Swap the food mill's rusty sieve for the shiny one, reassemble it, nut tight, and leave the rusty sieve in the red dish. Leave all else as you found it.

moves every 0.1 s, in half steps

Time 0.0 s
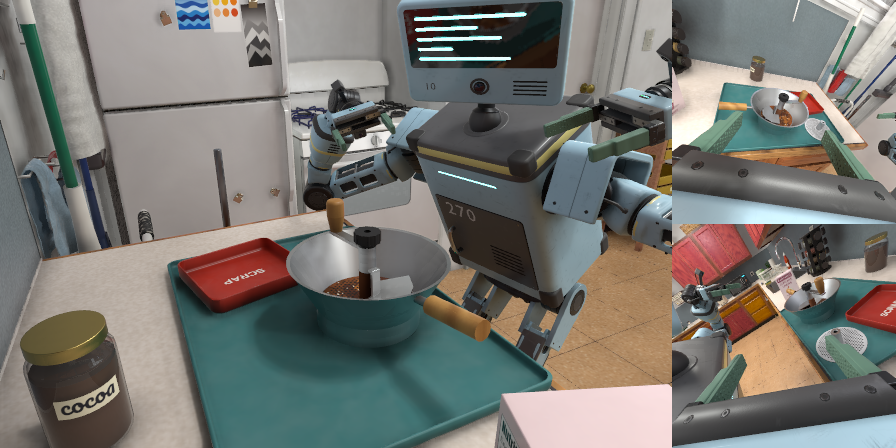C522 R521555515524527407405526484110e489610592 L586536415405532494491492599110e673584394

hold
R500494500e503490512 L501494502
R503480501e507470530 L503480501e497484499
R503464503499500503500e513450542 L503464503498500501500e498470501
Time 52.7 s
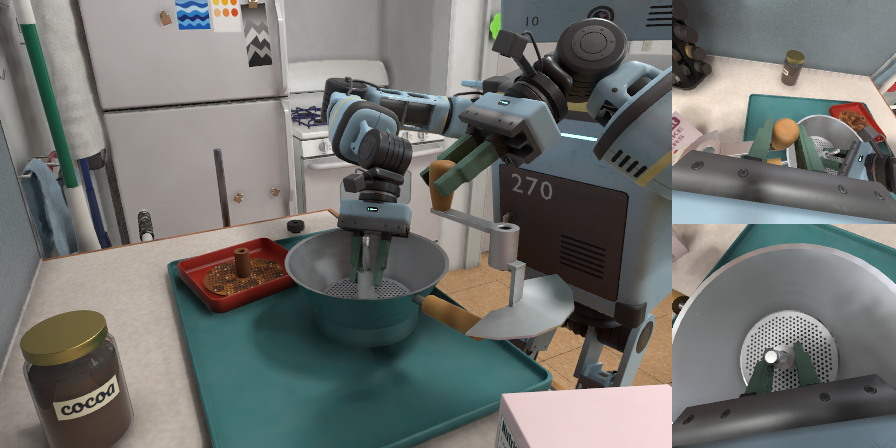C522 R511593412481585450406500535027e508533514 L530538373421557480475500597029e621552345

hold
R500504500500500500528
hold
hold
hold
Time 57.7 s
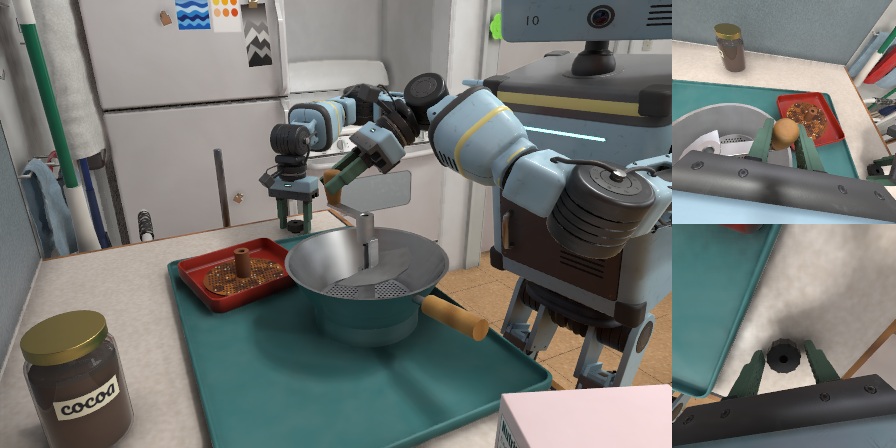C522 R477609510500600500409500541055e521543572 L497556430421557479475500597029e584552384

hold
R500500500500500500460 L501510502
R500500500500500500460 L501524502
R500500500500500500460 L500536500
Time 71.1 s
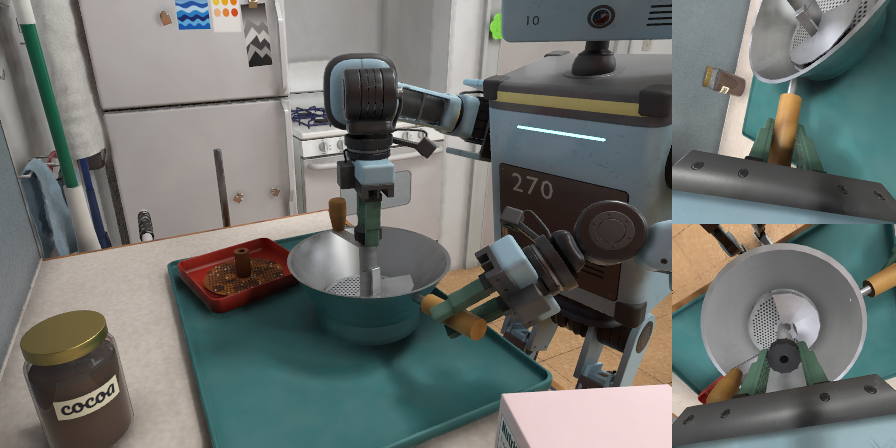C522 R512574415500600500507500400039e516526491 L534584370418557507557578525027e649556337

R500500500497610499500
R500500500497610499500e503484503
R500500500497612499500
R500500500497610499500
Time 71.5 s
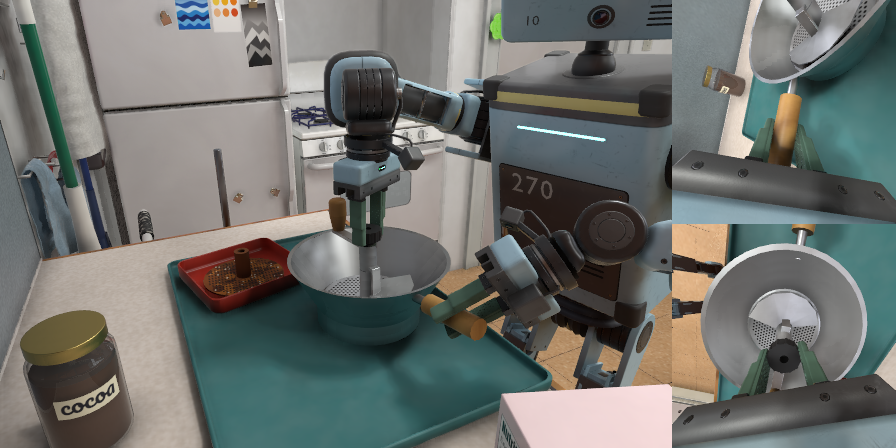C522 R512574414500600501431501428039e517523491 L534584370418557507557578525027e649556337

R500500500498610501500
R500500500498610501500
R500500500498610501500
R501502502498612501500e506480504
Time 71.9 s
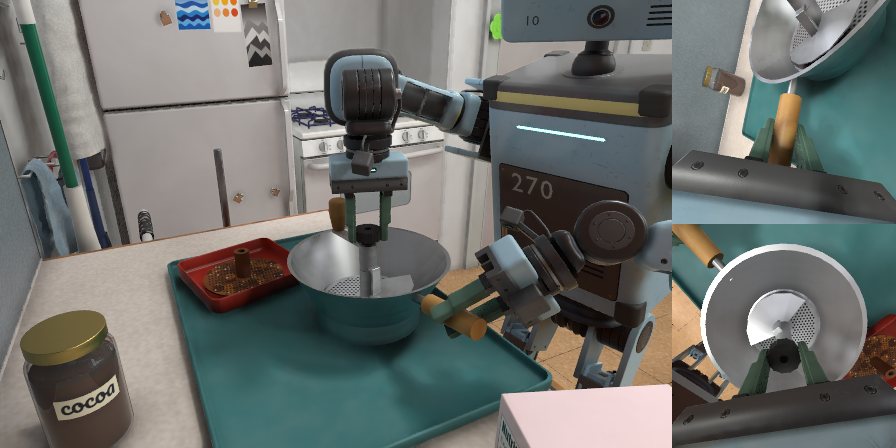C522 R512574414501600501400501492039e518521491 L534584370418557507557578525027e649556337

R501502502498612501500
R501502502498610501500
R500502500500610500500
R501502502500610500500
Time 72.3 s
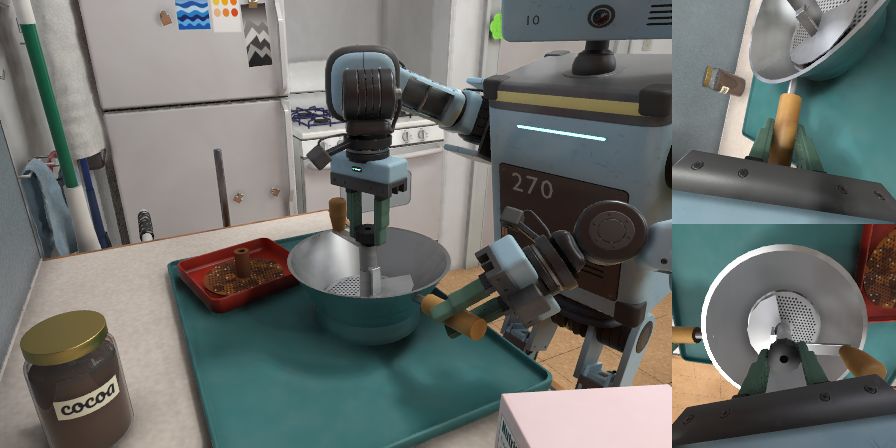C522 R512574414500600500435500576039e519517491 L534584370418557507557578525027e649556338

R501502502500610500500
R501502502500610500500e510478498
R500502500500610500500
R500502500499610498500
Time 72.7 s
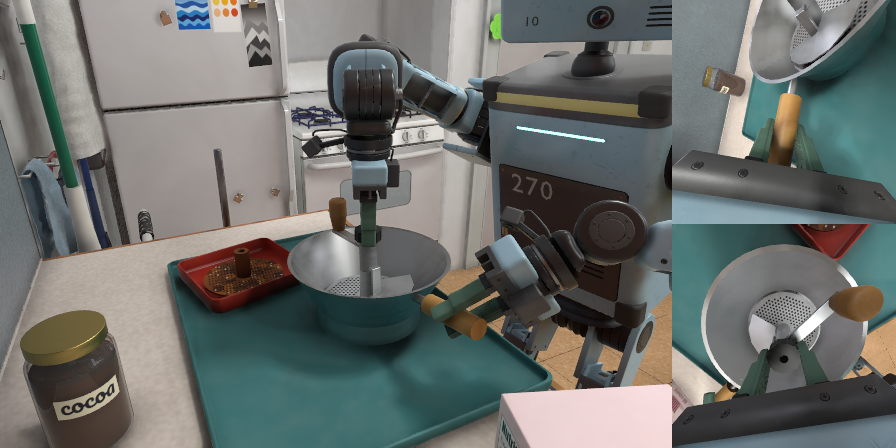C522 R512574415500600500513500599039e521513491 L534584370418557507557578525027e649556337

R500502500499610498500
R500502500499612498500
R500502500498610501500
R500502500498610501500e518474496
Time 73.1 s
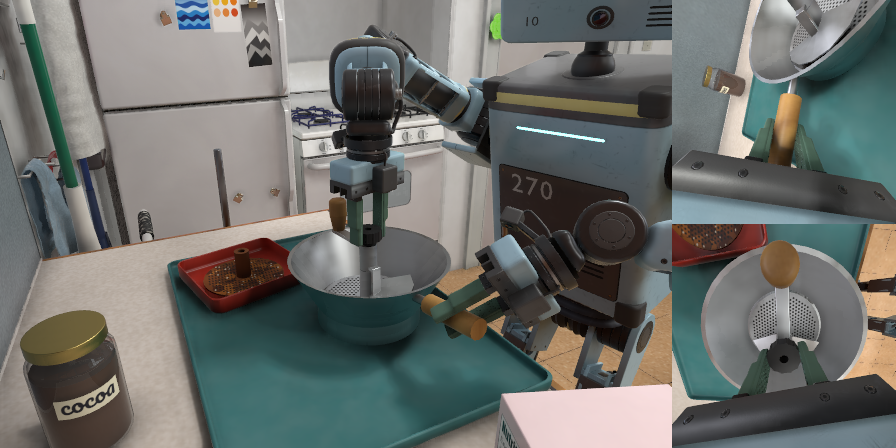C522 R512574415500600500582500557039e524510490 L534584370418557507557578525027e649556337

R500504500498602501500
R500502500498564501500
hold
hold
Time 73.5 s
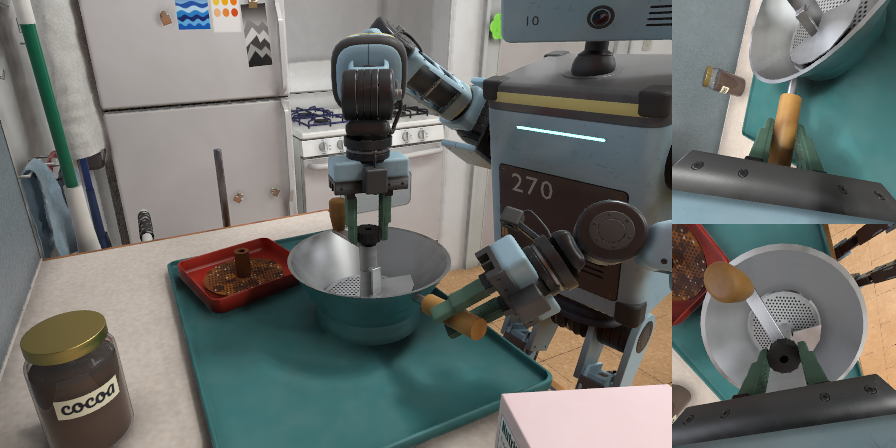C522 R512574415500600500598500521038e526506489 L534584370418557507557578525027e649556337

hold
R500502500500458500510
R500502500500416500500
R500502500498396501500
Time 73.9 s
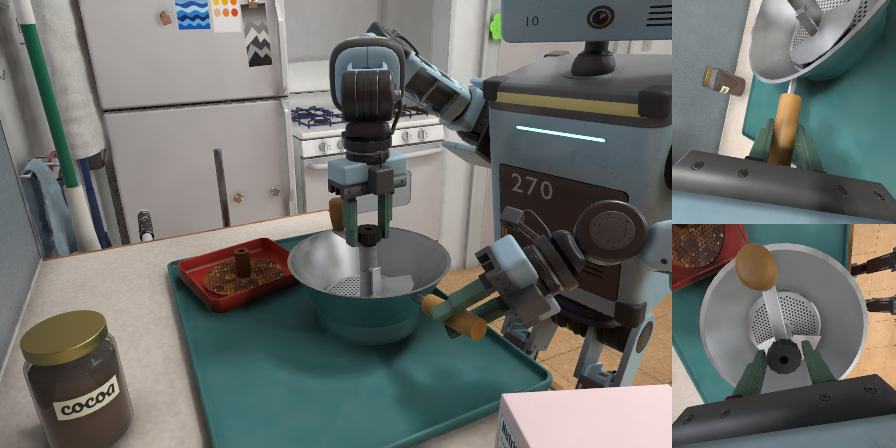C522 R512575415501600500582499558048e525508489 L534584370418557507557578525027e649556337

R500500500499390503500
R502498499501390502500
R500498500500390500500
R499500498500390500500
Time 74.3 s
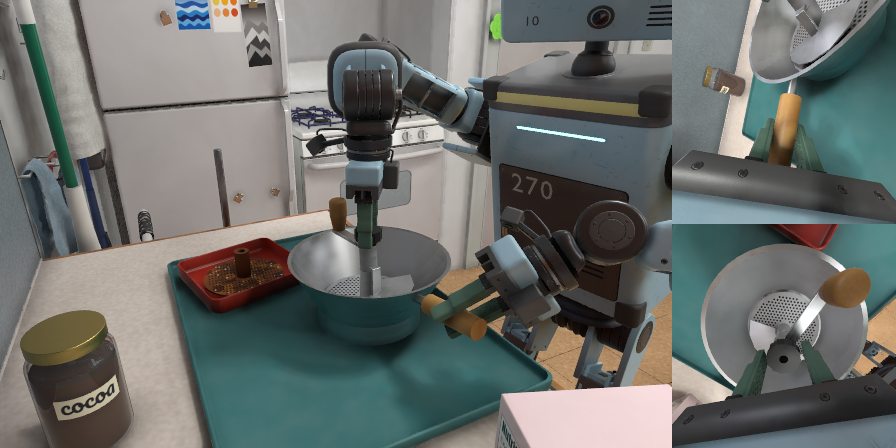C522 R512575415500600500512500599048e522513491 L534584370418557507557578525027e649556337

R500500500501390502500
R502500499501390502500e494512501
R500500500500390500500
R500500500502388499500
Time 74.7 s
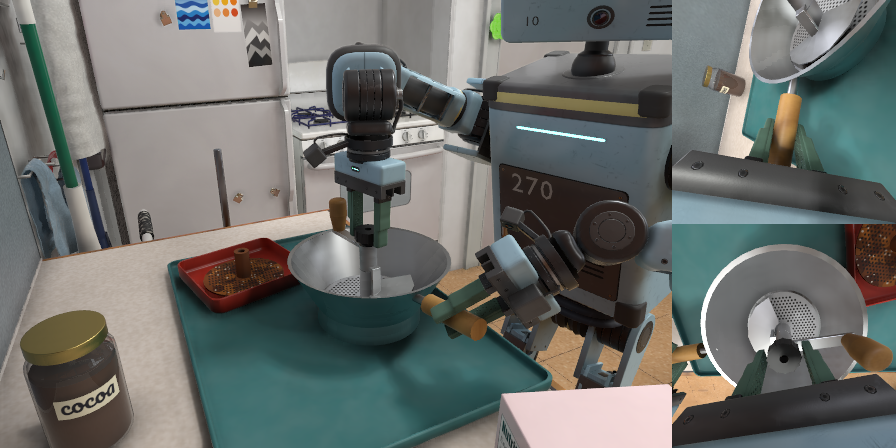C522 R512575414500600500442500582048e520516491 L534584370418557507557578525027e649556337

R500500500502390499500
R500500500500390500500
R500500500501390502500
R500500500501390502500e496508502
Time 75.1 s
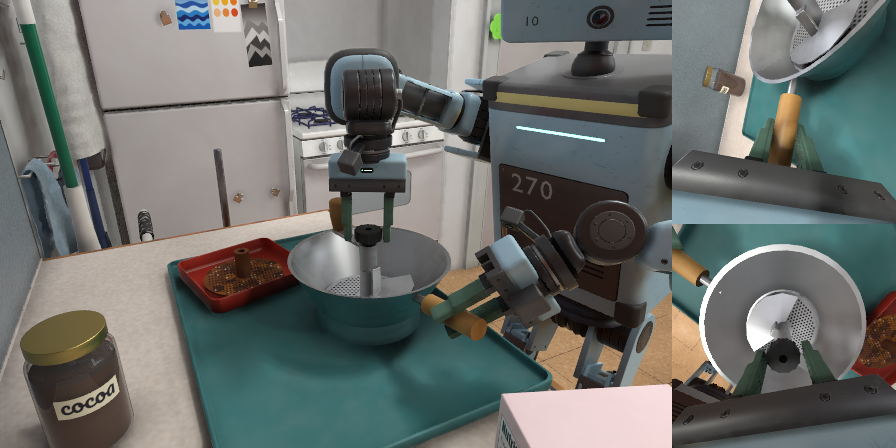C522 R512574414500600500400500502048e518521491 L534584370418557507557578525027e649556337

R500502500500390500500
R500500500500390500500
R500498500500390500500
R501500502501390502500
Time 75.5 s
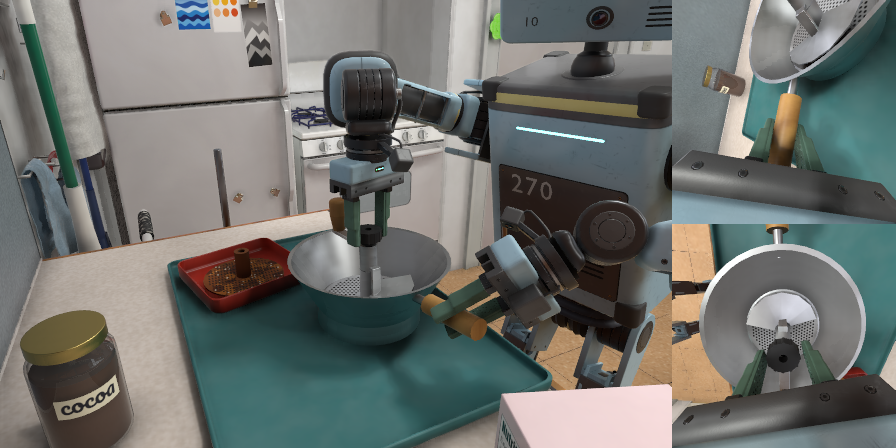C522 R512575414500600500431500427048e517523491 L534584370418557507557578525027e649556337

R501500502501388502500
R500500500500390500500e499506498
R500502500502390499500
R500500500501390502500
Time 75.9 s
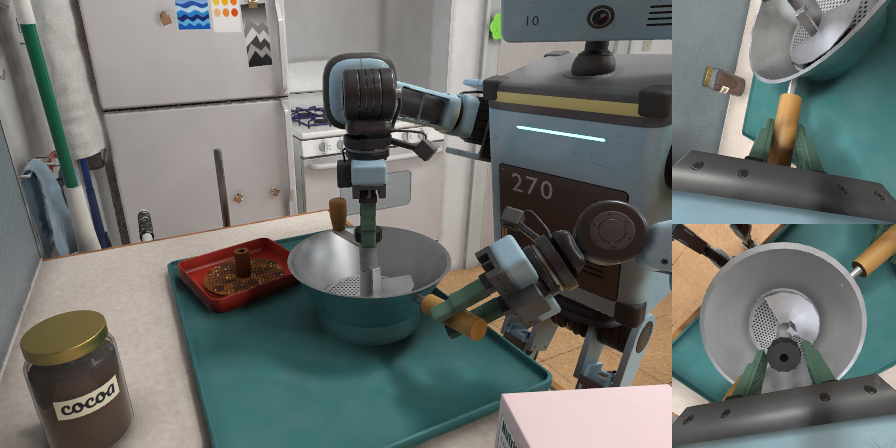C522 R512575415500600500508500400048e516525491 L534584370418557507557578525027e649556337

R500502500501388502500
R500500500501390502500
R500500500501390502500
R503498501503390501500
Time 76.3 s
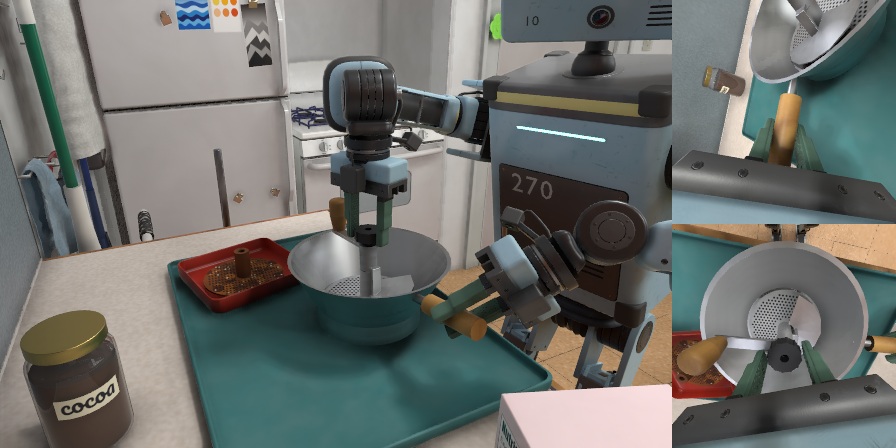C522 R512575415500600500579500439048e516528491 L534584370418557507557578525027e649556337

R500500500502396499500
R500500500500436500500
R500500500500478500500
hold
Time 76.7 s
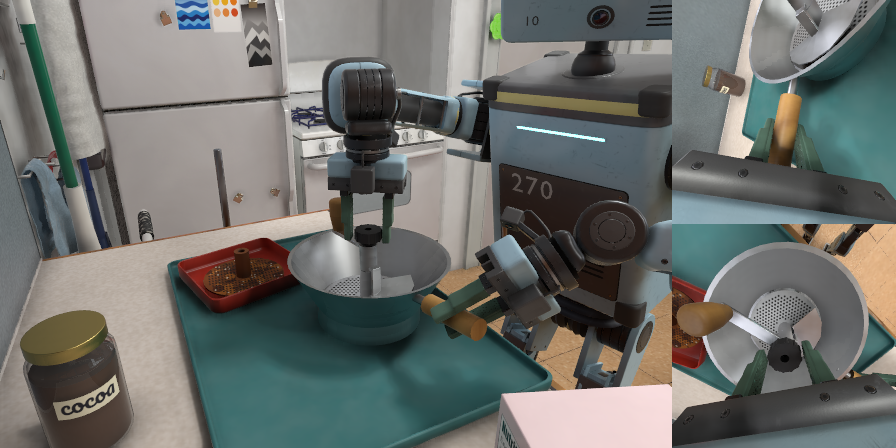C522 R512575414500600500597500474048e515530491 L534584370418557507557578525027e649556337

R500500500500500500500
R501500502500506500460
R501500502500538500460e501490502
R500500500500574500460
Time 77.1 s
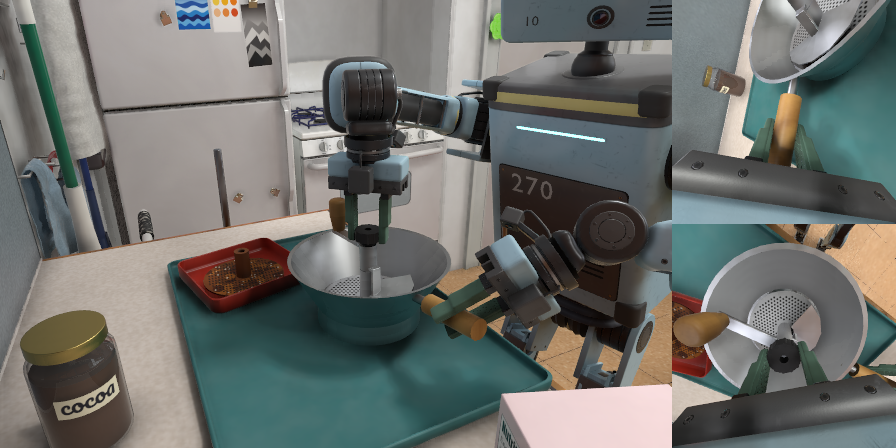C522 R512575415500600500590500456038e515529491 L534584370418557507557578525027e649556337

R498500501500598500490
R498500501500608500490
R498500501498610501490
R498500501498610501500
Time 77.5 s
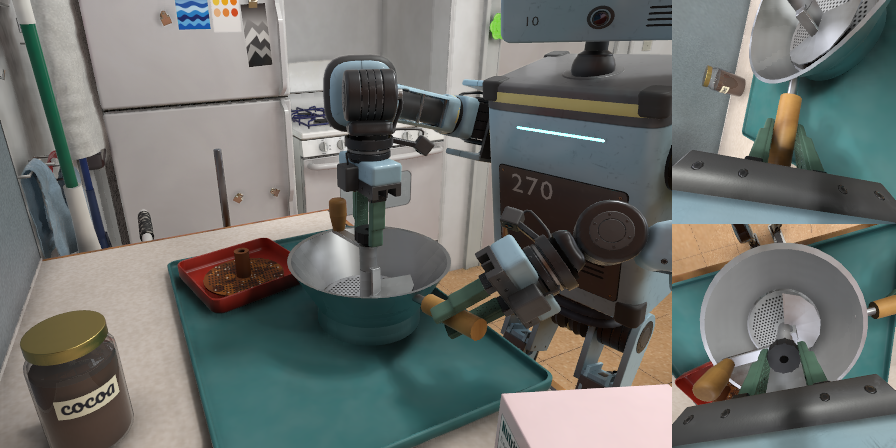C522 R512575415500600500540500408038e516527491 L534584370418557507557578525027e649556337

R498500501497610499500e503484503
R498500501497612499500
R500500500497612499500
R500500500497610499500
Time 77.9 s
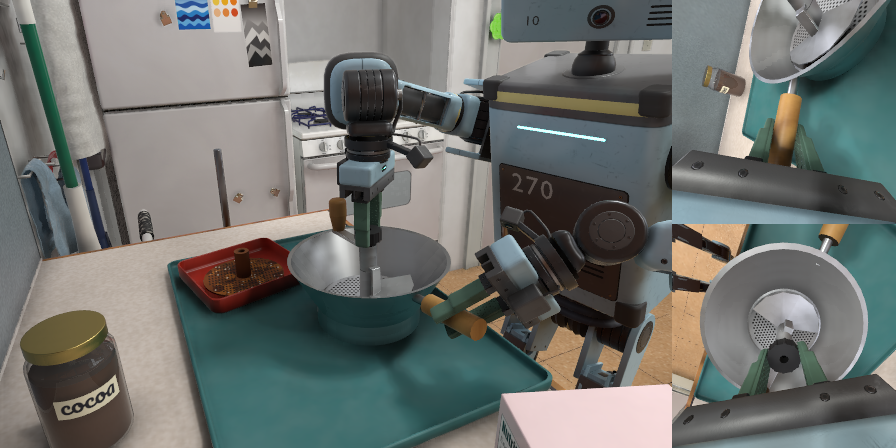C522 R512575414500600501459501409038e517524491 L534584370418557507557578525027e649556337

R500500500497610499500
R500500500498610501500
R500500500496610502500e503482505
R500500500496610502500
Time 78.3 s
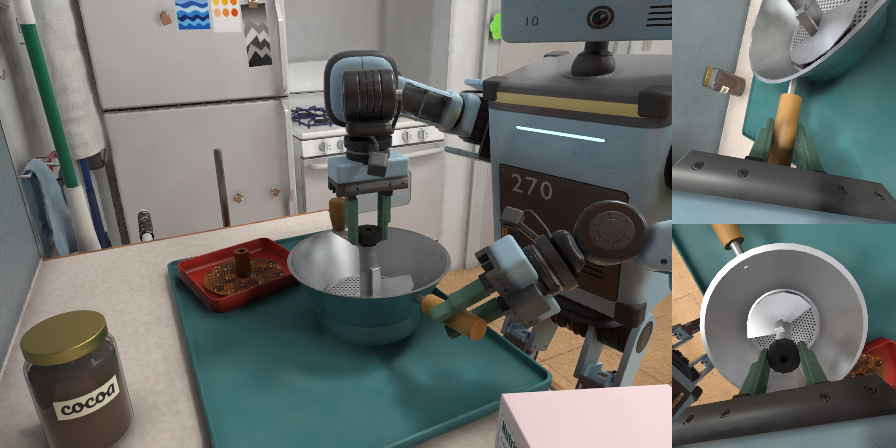C522 R512575414501600501402501480038e518522491 L534584370418557507557578525027e649556337

R500500500498610501500
R500500500498610501500
R500500500498610501500
R500502500498610501500e508480503
